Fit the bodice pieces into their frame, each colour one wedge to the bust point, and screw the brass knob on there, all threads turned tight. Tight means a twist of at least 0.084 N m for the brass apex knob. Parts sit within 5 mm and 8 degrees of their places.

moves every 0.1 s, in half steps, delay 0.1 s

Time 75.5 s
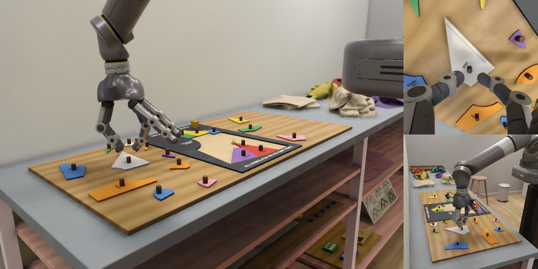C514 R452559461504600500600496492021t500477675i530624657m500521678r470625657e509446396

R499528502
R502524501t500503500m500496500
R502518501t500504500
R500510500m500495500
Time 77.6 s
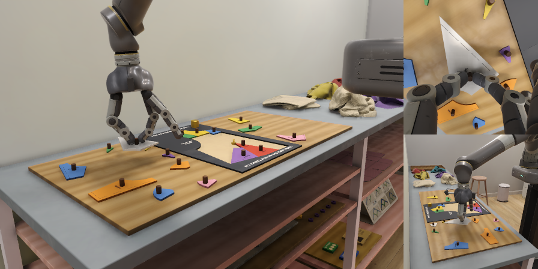C514 R459554464503600501596496529006t500483675i530603673m500512678r470602673e512438397

R551486517500426500500i500497501r500494503
R551486517500426500500
R551488517501426498500i500497501
R549492516499426498500i500496502
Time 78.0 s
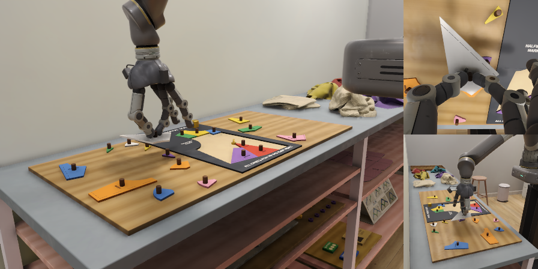C514 R472551468502600504559496581006t500483675i530598675m500512678r470595676e520422404

R549496516498426499500
R551496517500426500500
R553498518500426500500
R551502517500428500500
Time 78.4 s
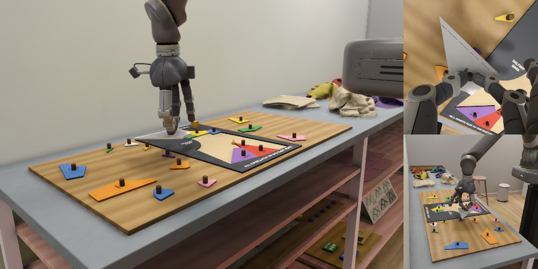C514 R482550471500600504512496599006t500483675i530595676m500512678r470595676e526415411

R549504516501428498500
R549504516499426498500
R551506517498426499500
R553510518500428500500
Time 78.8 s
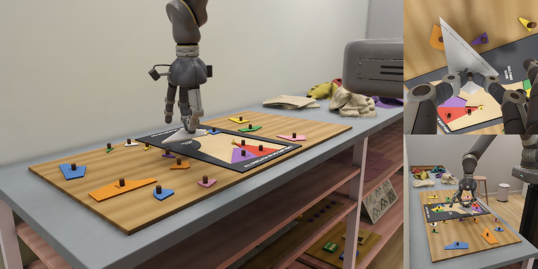C514 R494551475498600503450496586006t500483675i530595677m500512678r470595676e537407424

R551512517500428500500e537486546
R549512516500426500500e538490548
R547514516500430500500e540494549
R544516515498436499500e537498546
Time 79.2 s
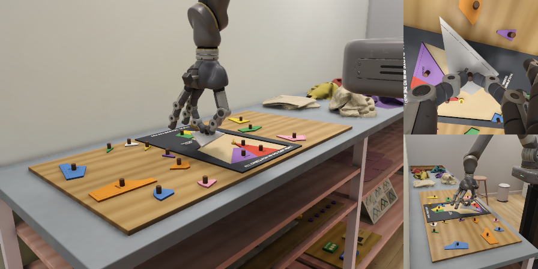C514 R504554479496600502414495552006t500483675i530595677m500512678r470595676e544405432

R532518511498454499500
R519522506500472500500
R508528502
R504530501500498500500
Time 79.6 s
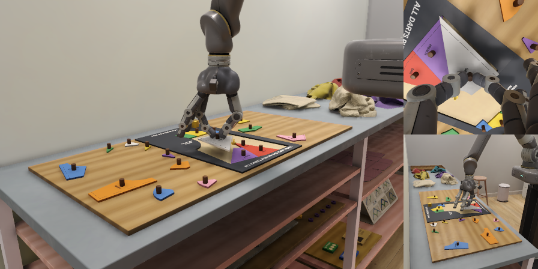C514 R510558481496600501403496523006t500483675i530595677m500512678r470595676e549405441

R500528500
R500520500
R500512500
hold
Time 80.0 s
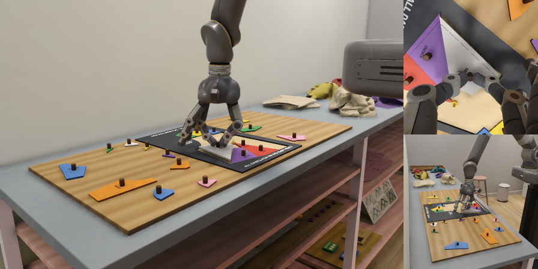C514 R511564481496600500403496523006t500483675i530595677m500512678r470595676e547409444

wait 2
R501500498
R500502500500502500500
R500506500
R500510500
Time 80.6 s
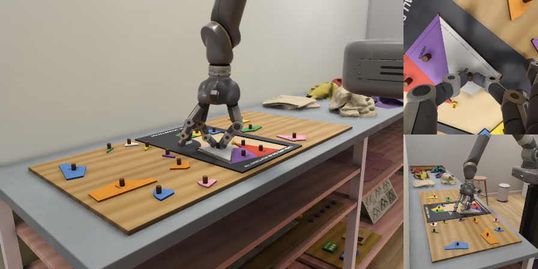C514 R510565481496600501403496524006t500483675i530595677m500512678r470595676e547410444

R501508496
R502504494t500507497m500490496
R502502494t500502499m500497499
Rt500499500m500501500
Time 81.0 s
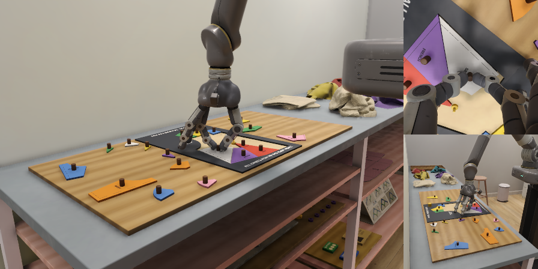C514 R511566480496600501403496524006t500483675i530595677m500513678r470595676e546411444

Rt500498500m500502500
R500498500t500497500m500503500
R500496500t500495500m500504500
R500494500t500494500i500515492m500506500r500514492
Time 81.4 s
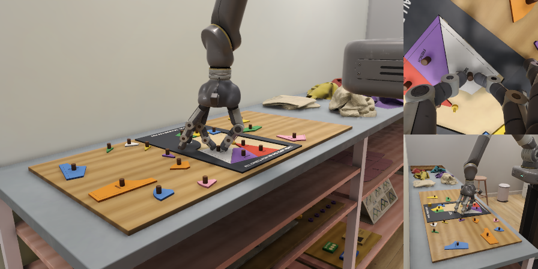C514 R511566480496600501403496524011t500481675i530595677m500516678r470595676e546410444

Rt500496500i500522487r500519489
Ri500522486r500520488
Ri500515490r500518488
Ri500510492m500501500r500512491
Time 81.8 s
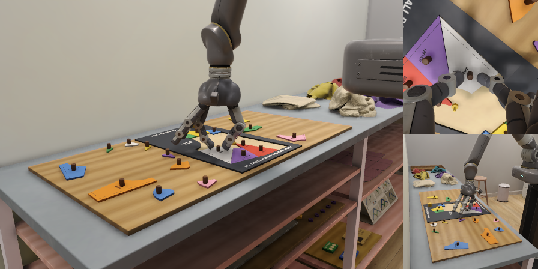C514 R511565480496600501403496524021t500477675i530615665m500521678r470614666e547410444

R500498500i500507494r500508493
R500482500
R499464498r500502498
R490456491500508500500
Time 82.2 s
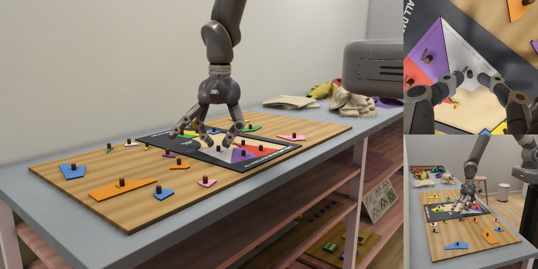C514 R510563480496600501403496524022t500476675i530624658m500521678r470623658e547409443

R479460477500518500500i500501499
R458466457500536500500
R441474437500550500500
R429480427501558498500
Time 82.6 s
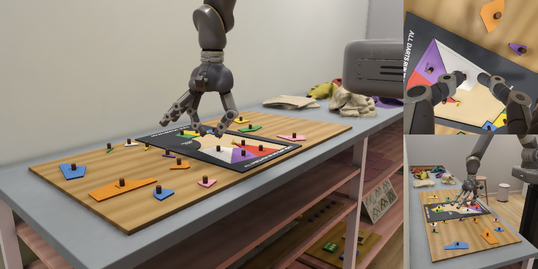C514 R504554473495600501410495543022t500476675i530624657m500521678r470624657e547403434

R424484424501562498500
R422490423500564500500
R423494421500564500500
R423500421500564500500
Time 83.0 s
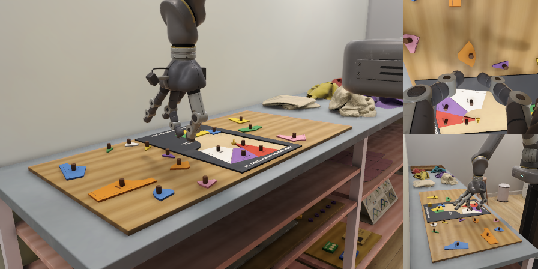C514 R487551456497600503441496580022t500476675i530625657m500521678r470624657e537404416

R423504421500564500500
R422508423500564500500e457542412
R424512424500562500500
R428518425502560501500
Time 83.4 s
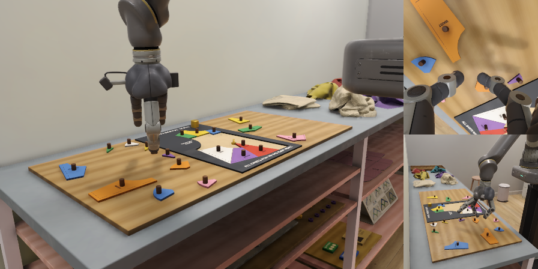C514 R469552438500600504487496599022t500476675i530625657m500521678r470624657e527412396

R434522433501554502500
R454528451499540502500
R472528473500524500500
R486518490499510502500
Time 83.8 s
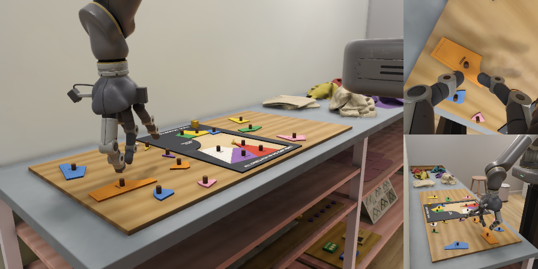C514 R457558425502600504523495597022t500476675i530625657m500521678r470624657e520423382

R497506497499502502500
hold
hold
R502510501
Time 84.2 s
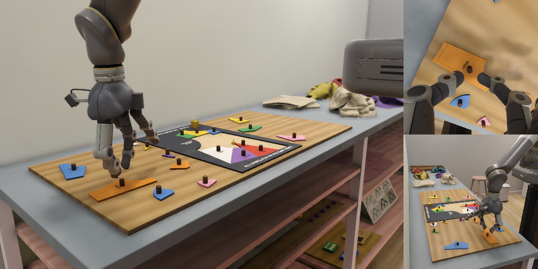C514 R456559424501600504525496597022t500476675i530625657m500521678r470624657e519426381

R502522501
R499528502
R499526502t500503500m500496500
R500518500t500504500m500495500
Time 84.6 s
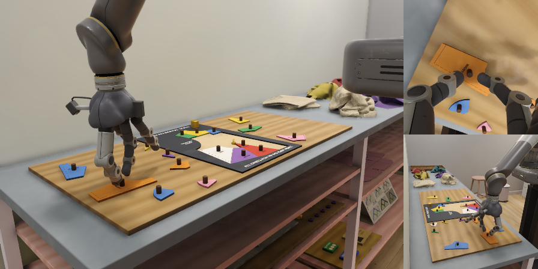C514 R456565425501600504525496597021t500477675i530625657m500521678r470624657e517429382

R501510498m500495500
R500504500t500504501m500495500
R502502501t500504501m500495500
R502500501t500504500m500495500
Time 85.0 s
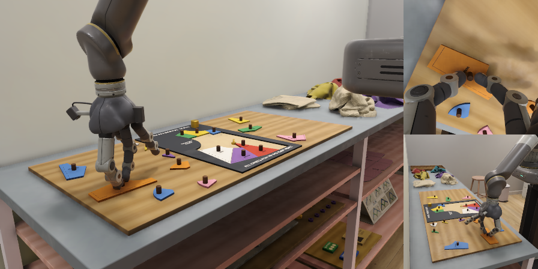C514 R456566424501600504525496597012t500481676i530625657m500516678r470624657e516430382

Rt500505500m500495500
Rt500502499i500500501m500496498
Rt500505498i500496504m500491496r500496504
R500500500t500509496i500493506m500486493r500493506
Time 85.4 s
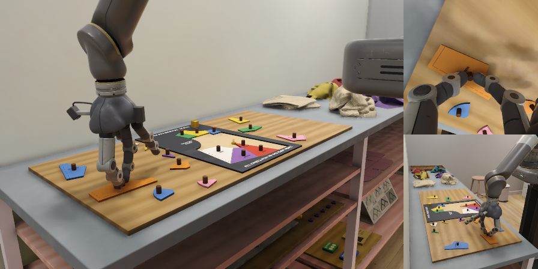C514 R456566424501600504525496597008t500483676i530625656m500514679r470624657e516430382

R500494500i500491507m500485494r500493506
R500486500t500510496i500490508m500485494r500492506
R500474500i500493505r500492506
R503464503i500496502r500492506
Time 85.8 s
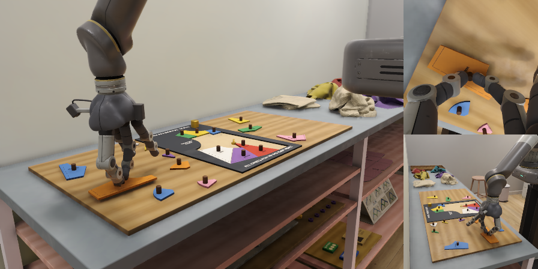C514 R456564424501600504525496597006t500483676i530612668m500512678r470616664e517429382

R512456510500494500500i500498501r500492505
R527454522500486500500r500492505
R552458544500472500500i500503498r500492505
R574466561500460500500r500492505
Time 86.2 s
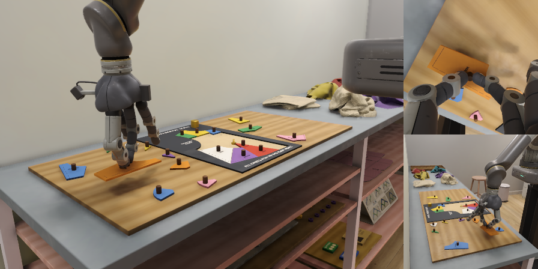C514 R460555428500600505517495598006t500483676i530604673m500512678r470606671e521421383

R588472571499454498500
R593476575499452498500
R592482577500450500500
R593486575500450500500
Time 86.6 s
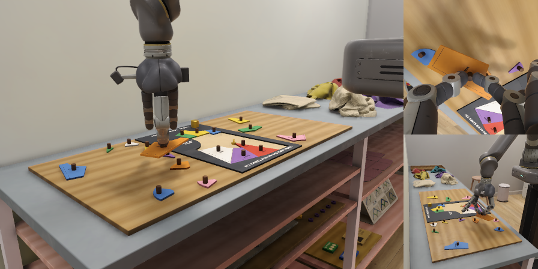C514 R482548446498600504476495597006t500483676i530604673m500512678r470600675e533405401

R595490575501450498500
R594494577501450498500e545472567
R594498577499452498500e546480570
R593502575499452498500e549484575
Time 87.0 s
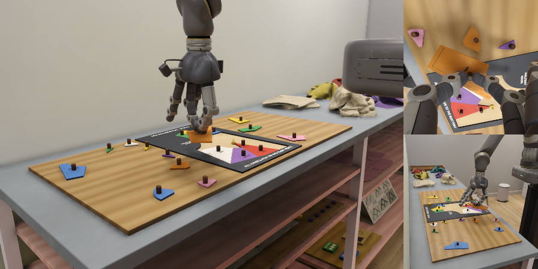C514 R501547461497600504445495583006t500483676i530604673m500512678r470600675e541399413

R592508577501450498500e551490577
R594510577500450500500e551494575
R593514575500452500500
R590518572500452500500
